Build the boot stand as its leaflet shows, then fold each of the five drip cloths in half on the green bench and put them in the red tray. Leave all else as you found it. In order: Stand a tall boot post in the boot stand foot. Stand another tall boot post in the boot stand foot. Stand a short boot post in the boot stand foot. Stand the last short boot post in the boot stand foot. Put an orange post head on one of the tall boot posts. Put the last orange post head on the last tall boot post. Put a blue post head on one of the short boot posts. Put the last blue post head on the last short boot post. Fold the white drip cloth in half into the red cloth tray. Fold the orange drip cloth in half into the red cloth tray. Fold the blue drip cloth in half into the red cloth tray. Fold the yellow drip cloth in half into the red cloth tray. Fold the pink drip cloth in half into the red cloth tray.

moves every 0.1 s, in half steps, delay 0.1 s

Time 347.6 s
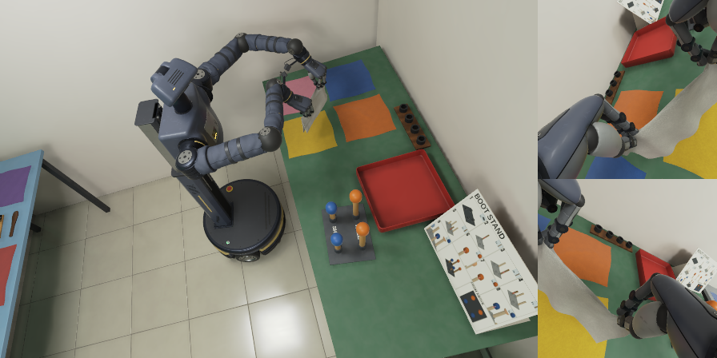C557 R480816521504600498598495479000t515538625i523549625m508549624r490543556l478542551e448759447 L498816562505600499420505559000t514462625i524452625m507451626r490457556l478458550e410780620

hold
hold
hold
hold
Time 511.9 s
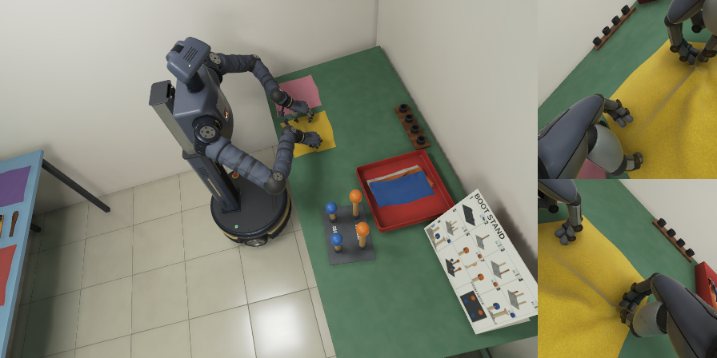C557 R481867511500600500593500536000t517548621i523562624m506564624r490543556l478542551e444800424 L472867555501600500400501505047t514486624i524424625m506424625r490460566l479461559e413823630

L499506502i500505500m500505500
Lt501495500m500505500
Lt501500500i500505500m500505500
Li500505500m500505500
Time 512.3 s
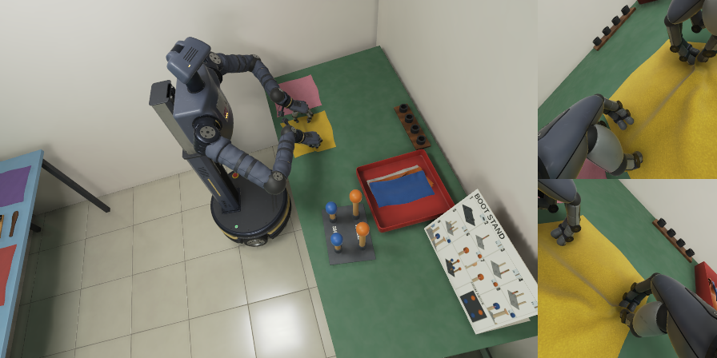C557 R481867511499600500593500536000t517548621i523562624m506564624r490543556l478542551e444800424 L472867555501600500400501505042t514485624i524428625m506429625r490460566l479461559e413823630

Li500505500m500505500
L500506500i500506500m500505500
Li500506500m500505500
Li500507499m500505500
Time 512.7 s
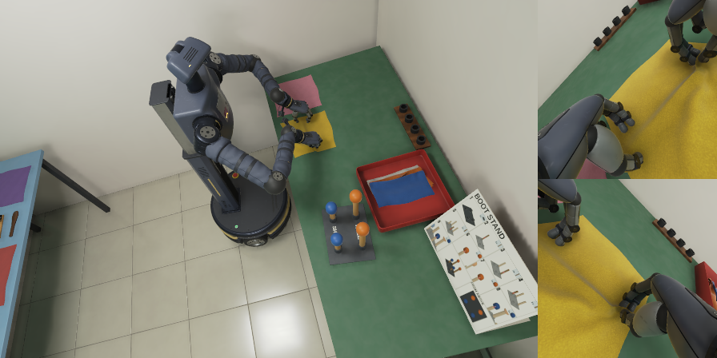C557 R481867511499600500593500536000t517548621i523561624m506564624r490543556l478542551e444800424 L472867555502600500400502505039t515487624i524431626m506434625r490460566l479461559e413823630

Li500502499m500505500
Lm500505500
L497508501m500505500
Lm500506499
Lt501493500i499502500m500502499
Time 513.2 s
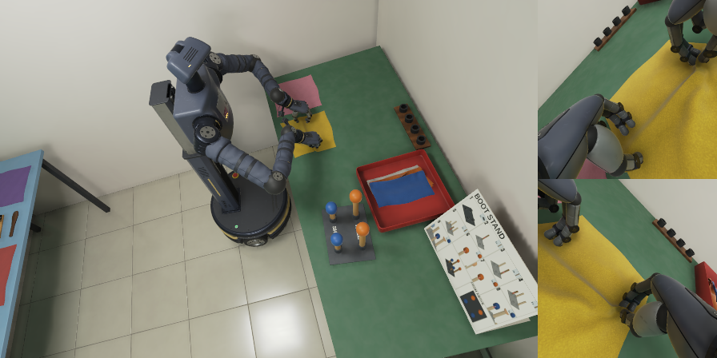C557 R481867511499600500593500536000t517548621i523561624m506564624r490543556l478542551e444800424 L472867555502600500400502505035t515486624i524434625m506439626r490460566l479461559e413823630

Lt501485499i499505499m500505497r500499498l500500498
Lt501479497i499509498m499507496r500500497l501500497
L502506501t502479497i499508498m499507497
L504506501t502481497i499506499m500506499r500500497l501499497
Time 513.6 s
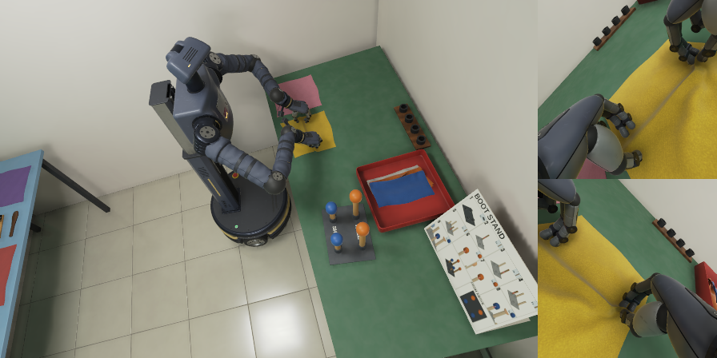C557 R481867511500600500593500536000t517548621i523561624m506564624r490543556l478542551e444800424 L471867555501600500400501505025t514482624i523439624m506445623r490460564l478461558e412823630

Lt501488497i499505499m500505499r500500497
Rm500496499 L500500500500500500500t501491498i500505499m500505499l501500498
Li500505499m500504499r500500497l500500498
Lt500495499i500505499m500505499l500500498
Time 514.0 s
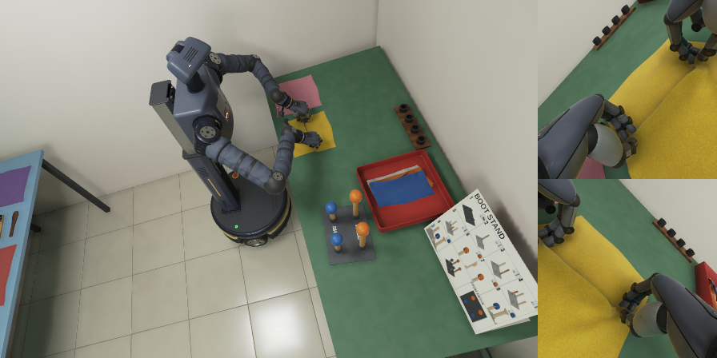C557 R481867511499600500593500536000t517548621i523561624m506564624r490543556l478542551e444800424 L472868555501600500400501505001t516465621i522445623m506451622r490460561l479460555e412823630

Lt500493499i500504500m500506499r500499497l500500498
Li499504500m499506499l500499498
Lt499506503i501497503m500496503r500500507l500501507
Lt499506502i501499502m500495502
